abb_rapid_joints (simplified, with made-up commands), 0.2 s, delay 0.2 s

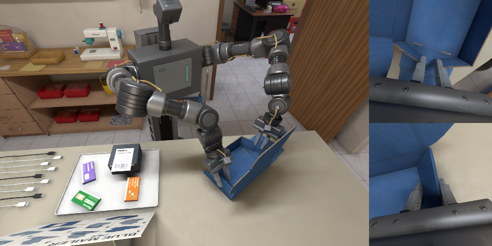R joints 109 7 -118 87 -55 -7 -17, 658 -60 890, 48 9 -87, 14 -99 -2, 36. L joints 115 23 -124 86 -55 27 -101, 609 183 916, 5 -20 -98, -98 -22 -1, 21. Torso joints 629. Base. Camera 905 -374 1544, -64 36 -68, 50 87 -1
T_ROB_R: MoveAbsJ [109.0,7.5,-118.3,87.5,-55.0,-7.2,-17.2], v10, fine, tool0;
T_ROB_R: g_MoveTo 36.4;
T_ROB_L: MoveAbsJ [115.4,22.5,-124.1,85.8,-54.9,27.4,-100.5], v10, fine, tool0;
T_ROB_L: g_MoveTo 20.5;
Set_torso [629.3];
Set_base [0.0,0.0,0.0];

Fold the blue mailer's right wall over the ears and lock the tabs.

T_ROB_R: MoveAbsJ [107.5,7.6,-119.6,86.7,-54.5,-8.3,-18.5], v40, fine, tool0;
T_ROB_R: g_MoveTo 19.4;
T_ROB_L: MoveAbsJ [114.7,22.2,-124.3,85.0,-54.6,27.7,-100.9], v20, fine, tool0;
T_ROB_L: g_MoveTo 21.4;
